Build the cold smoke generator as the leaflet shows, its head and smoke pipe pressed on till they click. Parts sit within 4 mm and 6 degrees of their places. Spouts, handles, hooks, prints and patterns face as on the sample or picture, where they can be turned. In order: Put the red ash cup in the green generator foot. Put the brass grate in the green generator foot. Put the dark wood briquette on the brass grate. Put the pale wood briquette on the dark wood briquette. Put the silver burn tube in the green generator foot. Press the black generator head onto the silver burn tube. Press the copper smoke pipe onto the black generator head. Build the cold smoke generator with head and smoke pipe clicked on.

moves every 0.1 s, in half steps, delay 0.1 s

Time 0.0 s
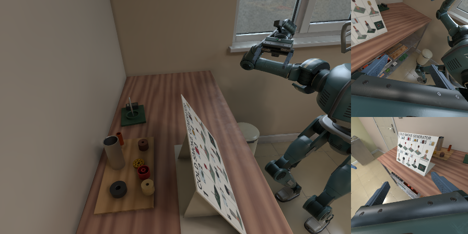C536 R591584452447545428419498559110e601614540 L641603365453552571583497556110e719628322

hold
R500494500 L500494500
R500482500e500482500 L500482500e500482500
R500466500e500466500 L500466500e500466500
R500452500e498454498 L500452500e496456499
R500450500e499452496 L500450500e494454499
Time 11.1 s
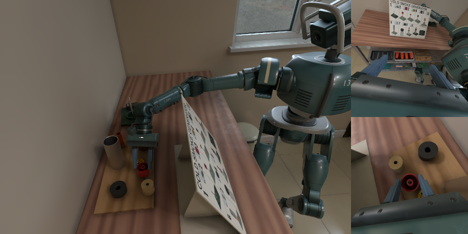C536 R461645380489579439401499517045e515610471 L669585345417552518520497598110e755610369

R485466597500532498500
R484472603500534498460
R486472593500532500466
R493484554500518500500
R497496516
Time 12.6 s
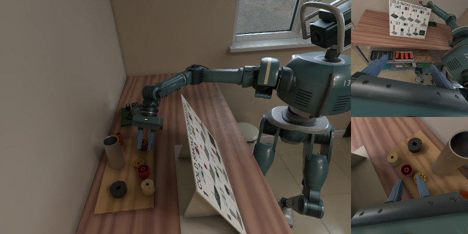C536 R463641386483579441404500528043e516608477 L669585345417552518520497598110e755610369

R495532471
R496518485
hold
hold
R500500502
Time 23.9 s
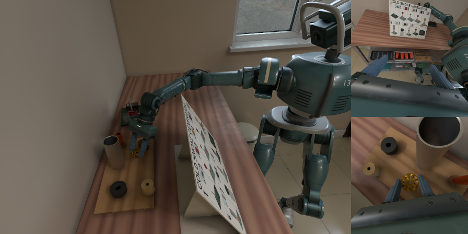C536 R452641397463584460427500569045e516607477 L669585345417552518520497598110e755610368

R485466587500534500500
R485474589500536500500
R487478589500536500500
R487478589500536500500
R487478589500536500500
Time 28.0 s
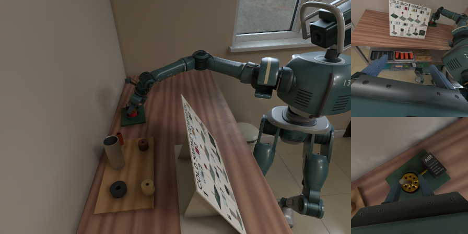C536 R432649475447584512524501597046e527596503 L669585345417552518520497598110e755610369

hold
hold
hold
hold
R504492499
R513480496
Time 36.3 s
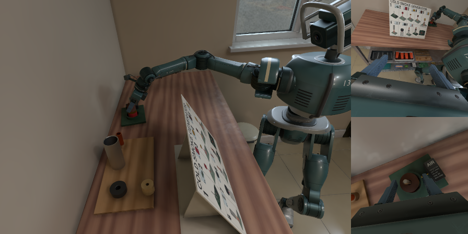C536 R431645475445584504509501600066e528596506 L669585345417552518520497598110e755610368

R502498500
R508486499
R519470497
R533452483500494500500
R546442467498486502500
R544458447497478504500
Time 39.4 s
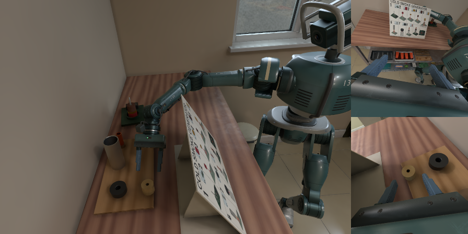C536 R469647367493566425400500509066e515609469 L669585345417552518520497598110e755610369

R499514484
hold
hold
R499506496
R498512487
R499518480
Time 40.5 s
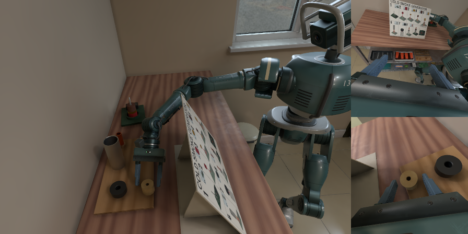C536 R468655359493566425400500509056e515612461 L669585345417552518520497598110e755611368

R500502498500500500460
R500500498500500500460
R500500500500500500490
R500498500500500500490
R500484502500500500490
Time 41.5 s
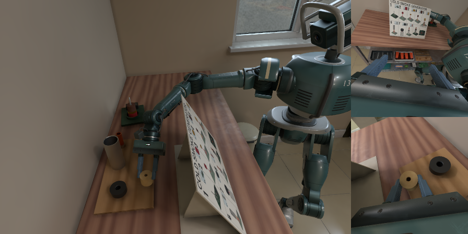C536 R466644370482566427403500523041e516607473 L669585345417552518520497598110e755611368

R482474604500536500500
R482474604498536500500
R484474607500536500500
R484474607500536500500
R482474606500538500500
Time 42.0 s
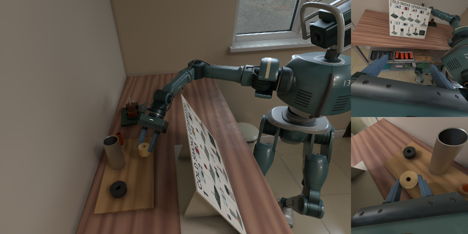C536 R462637399459565437416500555041e523602498 L669585345417552518520497598110e755611368

R482476606500538500500e538490565
R484474607500538500500e540488560
R484476607500536498500e540490553
R483476609500536498500
R483474609500536500500
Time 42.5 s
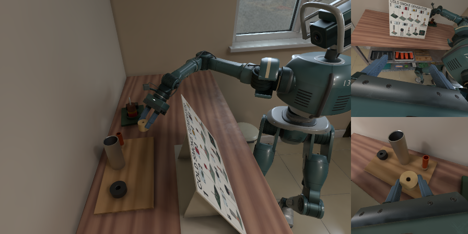C536 R458631425441565452437500578041e534598514 L669585345417552518520497598110e755610369

R485474609500536500500
R485474609500538500500
R485474609500538500500
R488474607500536500500e536494528
R488474607502536500500e530498523
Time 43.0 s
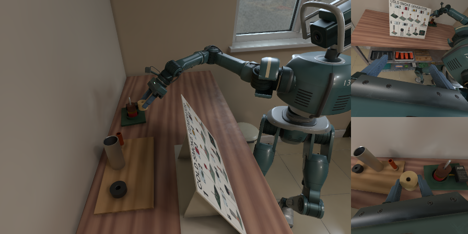C536 R454624455428565475468501595041e545595524 L669585345417552518520497598110e755610369

R487476601502534500500
R491482576500526500500
R496488548500516500500
R498494524500508500500
hold
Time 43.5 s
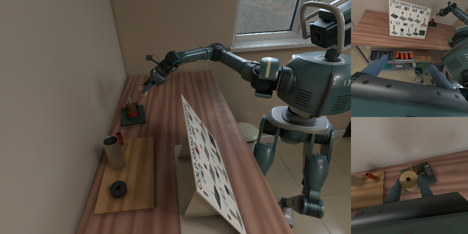C536 R451619476425566493491501600041e550594527 L669585345417552518520497598110e755610369

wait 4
R498502498
hold
R500500500
hold
hold
R486500498
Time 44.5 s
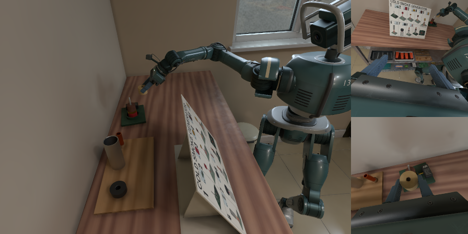C536 R451620476425566493492501600041e550594527 L669585345417552518520497598110e755610369

R472502497
R458504495
R450504495
R444504494
R446504495
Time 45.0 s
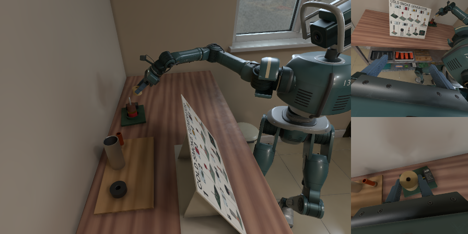C536 R441620475425566493492501600041e542594521 L669585345417552518520497598110e755610369

R456508497
R470512499
R484516499
R496520499
R500526500
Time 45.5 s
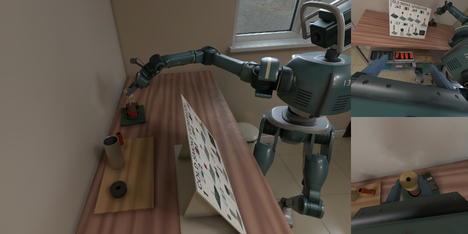C536 R432624474425566493492501600041e537595517 L669585345417552518520497598110e755610369

R500532502e500512502
R500542502
R502546500
R502534500
R500520500
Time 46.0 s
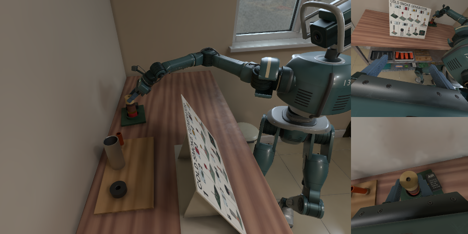C536 R432634474425566493492501600041e538597517 L669585345417552518520497598110e756610369

hold
R500502500
hold
hold
R500502500500500498525
hold
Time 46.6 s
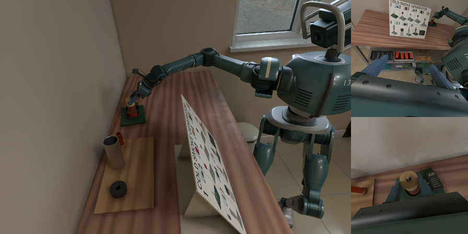C536 R432636474425566493492501600041e538597517 L669585345417552518520497598110e756610369

hold
hold
hold
hold
R506494501
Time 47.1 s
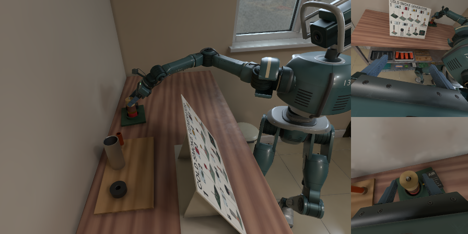C536 R432636474425566493492501600066e537597517 L669585345417552518520497598110e756610369

R516484501
R531470495
R548456480500496498500
R548452457503490496514
R533460427503486494500
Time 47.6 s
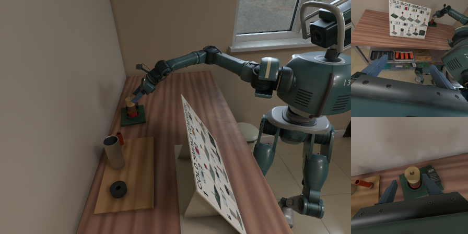C536 R442627470426567491489500599067e541595520 L669585345417552518520497598110e755610369

R515474403503482492500
R502486395504480490500e452512451
R498490394503480492500e445518440
R496488394501480492500
R496488394501480492500
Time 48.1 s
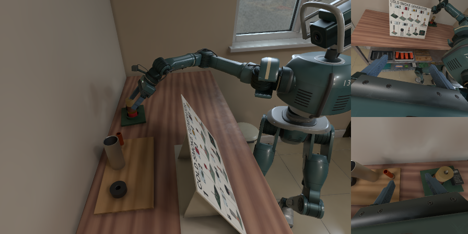C536 R443622442434573481471499596080e529597507 L669585345417552518520497598110e755610368

R498490394503480492500
R498490394503480492500
R498490394503480492500
R498488394503480492500
R496488394503480492500
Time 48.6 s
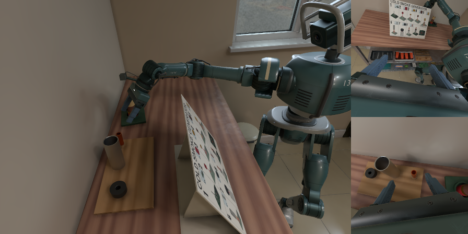C536 R442618413445578471453499588080e517604482 L669585345417552518520497598110e755610368

R495496402501484494500
R488510415501486496500
R484518440503490496500
R482524464
R486520485
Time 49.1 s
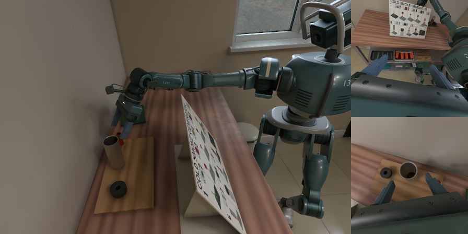C536 R439622393452581467443500582080e515606460 L669585345417552518520497598110e755610368

R494510497
R498502500
R500500500
hold
R496506499
R491516494
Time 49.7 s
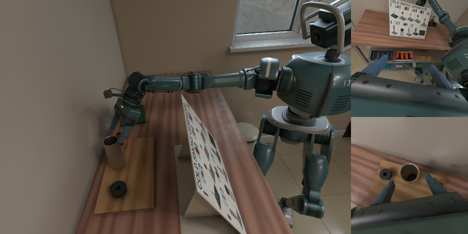C536 R438623393452581467443500582080e515606459 L669585345417552518520497598110e755610368

R484526489
R480532488
R480532486
R482528489
R487520492500500500460
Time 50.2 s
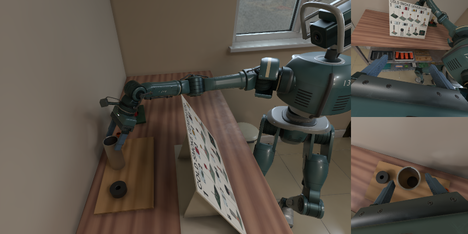C536 R433631389452581467443500583080e516607453 L669585345417552518520497598110e755610369

R492512497500500500460
R498504498500500502460
R500500500500500502460
R500500502500500500460
R500500500500500500490
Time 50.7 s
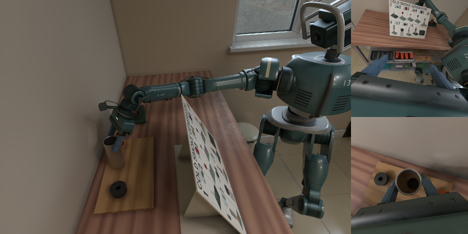C536 R432632389451581467443500582057e516608452 L669585345417552518520497598110e755610368

R500492500500500500490
R500476500500500500490
R501448506
R502418514500504500500
R500406535500508500500
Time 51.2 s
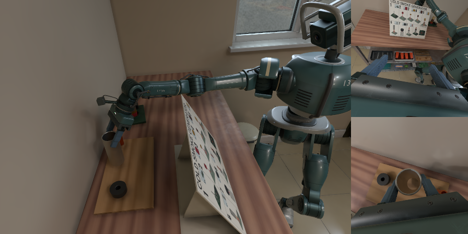C536 R432619392451581468445500583057e516603450 L669585345417552518520497598110e755610368

R500412557500514502500
R498426581498520502500
R497436591498522500500
R498444597500522500500
R499452599500524500500
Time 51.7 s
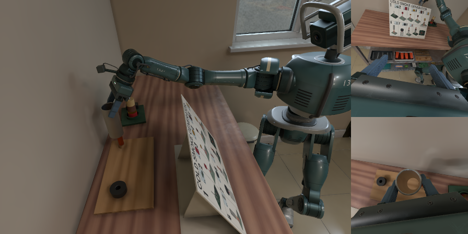C536 R432603412446581476460500591057e515597460 L669585345417552518520497598110e755610368

R500460606500524500500
R500468608500524500500
R500476608500526500500
R499484609500526500500
R501492612500526500500
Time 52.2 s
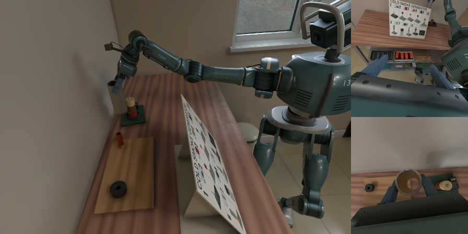C536 R432595442443581490483500598057e516598473 L669585345417552518520497598110e755610368

R501500612500526500500
R499506609500526500500
R500512606500524500500
R501514587500522500500
R502512561500516500500
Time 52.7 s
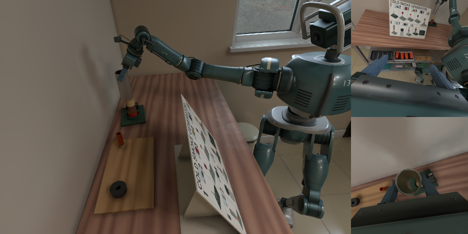C536 R432598472442581503507501600057e519601487 L669585345417552518520497598110e755610368

R502508533500508500500
R502502513
hold
hold
R500508500
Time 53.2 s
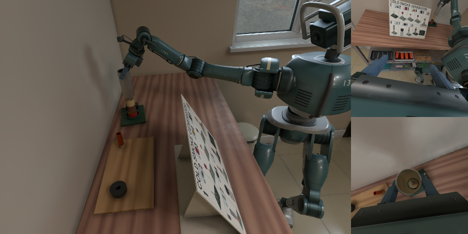C536 R432599475442581505509501600057e520601490 L669585345417552518520497598110e755610368

R498520502
R500530502
R502536500
R502546500e511512532
R500554500e515514533
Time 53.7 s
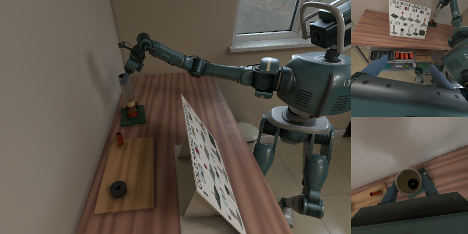C536 R431610475442581505509501600057e523603497 L669585345417552518520497598110e755611368

R500558500e517510533
R502556500500500500500e515506531
R502548500e512506524
R502538500e509504518
R502532500e506504513
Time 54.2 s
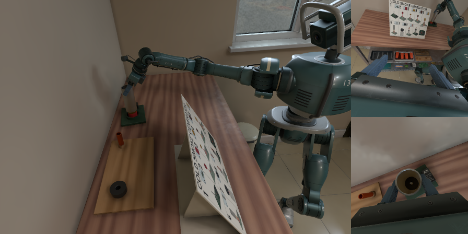C536 R431623475442581505509501600057e526605503 L669585345417552518520497598110e755611368

R502530500e507506509
R500526500 Le502498502
R500522500e507502505
R502518500e505508505
R502516500
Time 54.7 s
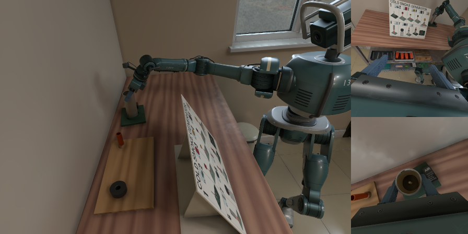C536 R432631475442581505509501600057e528606506 L669585345417552518520497598110e755611368

R500508500
hold
hold
hold
R500502500500500500523
hold
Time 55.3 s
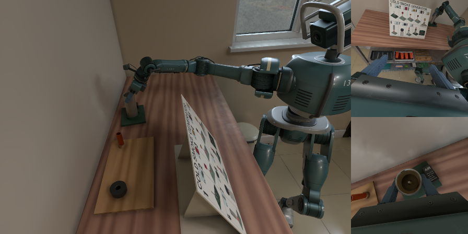C536 R432632475442581504509502600061e528606506 L669585345417552518520497598110e755611368

hold
hold
hold
hold
R506492499
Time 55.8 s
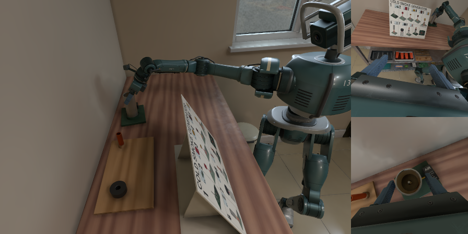C536 R432632475442581504509501600080e528606506 L669585345417552518520497598110e755611368

R514478498
R530458491500498500500
R548440480500494502500
R554438457497486504500
R547454429497478508500
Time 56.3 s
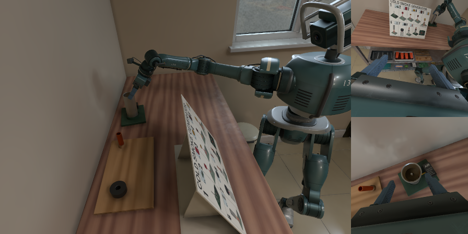C536 R441620470440580500504502600080e530606509 L669585345417552518520497598110e755611368

R534480408494470509500e500508498
R519506400494466509500e495508493
R507522398494464511500e493504491
R503530397494464511500e492500488
R503530397492464511500e491504484
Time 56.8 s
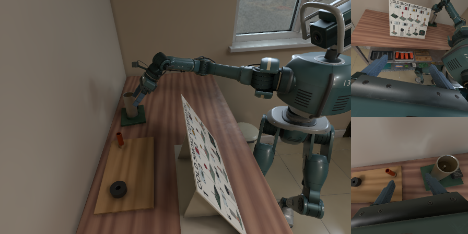C536 R446621443436573478473506596080e529607507 L669585345417552518520497598110e755611368

R503532397492464511500
R503530399494464511500
R505532399494464511500
R505532399494466511500
R507532400494466511500
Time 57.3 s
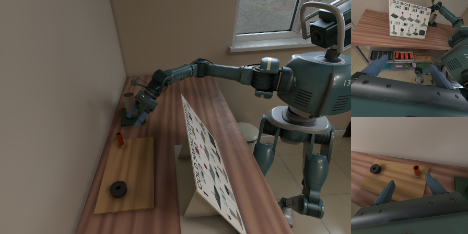C536 R447630415440565453442506581080e525606500 L669585345417552518520497598110e755611368

R507530398494464511500
R507530400492464511500
R507532400492464511500
R507532400494464511500
R503532401494468509500
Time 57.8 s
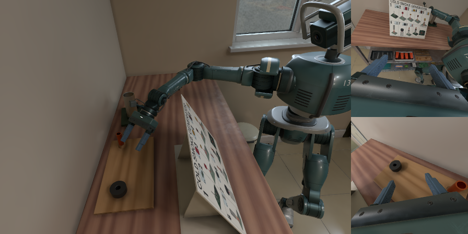C536 R449638387454556431418503557080e518605486 L669585345417552518520497598110e755611368

R498536406497474508500
R490536415497480508500
R486536427497488506500
R484532442498494502500
R485526459e500510443
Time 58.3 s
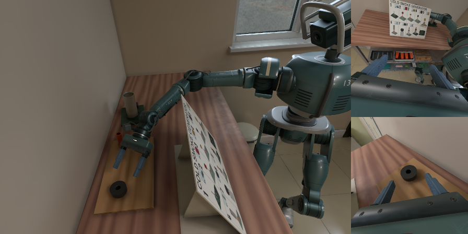C536 R446647365463551423410500543080e515608464 L669585345417552518520497598110e755611368

R490518476
R496506489
hold
hold
hold
hold
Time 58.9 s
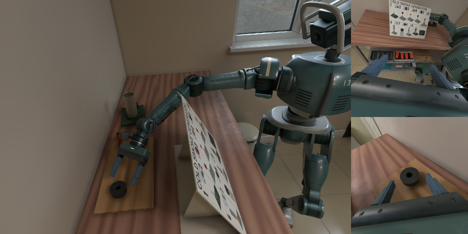C536 R445650362463551423410500543080e515609459 L669585345417552518520497598110e755611368

hold
R498498502
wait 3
R498508489
R494516479
R490522474
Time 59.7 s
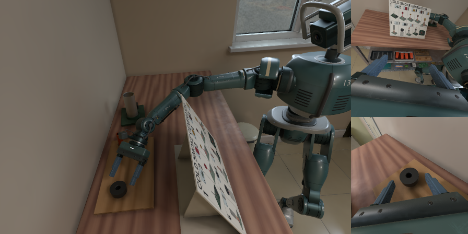C536 R444651361463551422410500543080e515610456 L669585345417552518520497598110e755611368

R488520478500500500460
R493512485500500500460
R497504491500500500460
R498502498500500500460
R500502500500500500460
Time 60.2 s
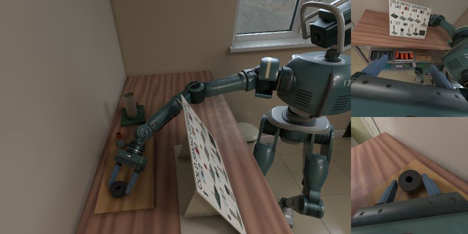C536 R442654356463551422410501543057e516613450 L669585345417552518520497598110e755611368

R500502500500500500490
R500498500500500500490
R500486502500500500490
R499464504
R499434518500506500500
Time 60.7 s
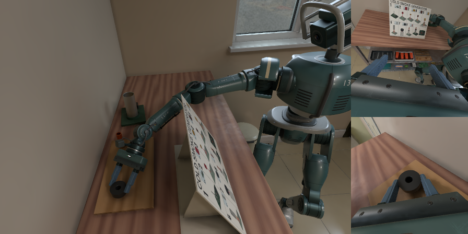C536 R442652357463552423410500543056e516611451 L669585345417552518520497598110e755611368

R501418539500512500500
R502428569500520502500
R504448594500526500500
R504466604498528500500
R504474608498530500500
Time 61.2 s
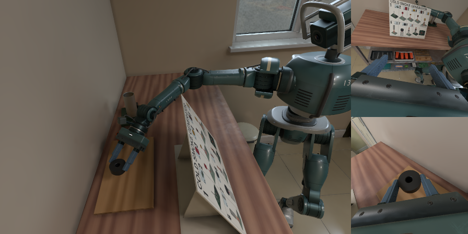C536 R443635374451552430418500557056e516602475 L669585345417552518520497598110e755611368

R503476610500532500500
R503474610500532500500
R505474612500532500500
R505474612500532498500e535530571
R503474612500532498500
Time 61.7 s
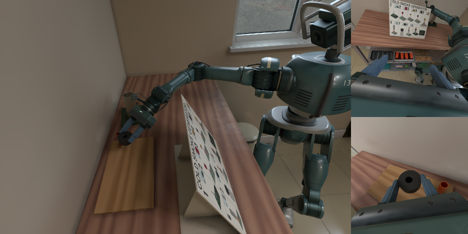C536 R445629404433551447438500579056e523608498 L669585345417552518520497598110e755611368

R503476612500532500500
R505476614500530500500
R507474615500530500500
R507474615500532500500e535518543
R507476615502532500500e534520536
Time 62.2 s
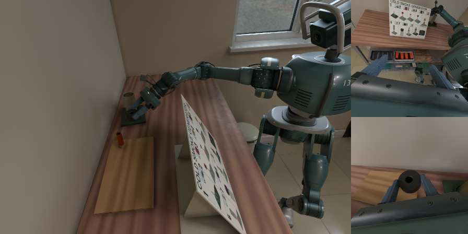C536 R447623434420551468463501593056e533615512 L669585345417552518520497598110e755611368

R507476615500532500500e535516534
R507474615500532500500e535514532
R507476613500530498500e532510528
R507476603500528498500e527506523
R507482578502522500500e521504518
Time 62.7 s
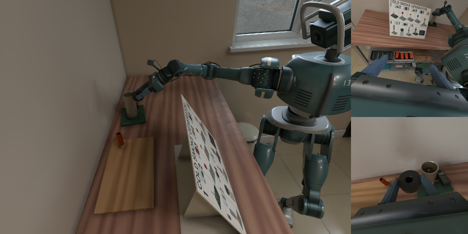C536 R449616468415552494494502600056e543618521 L669585345417552518520497598110e755611368

R505488552502516500500e512502510
R502494525
hold
hold
hold
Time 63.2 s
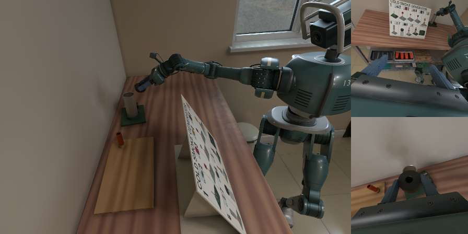C536 R450615475415552500501501600056e544619522 L669585345417552518520497598110e755611368

hold
R484502499
R465502500
R451504500
R443504498
R443506500
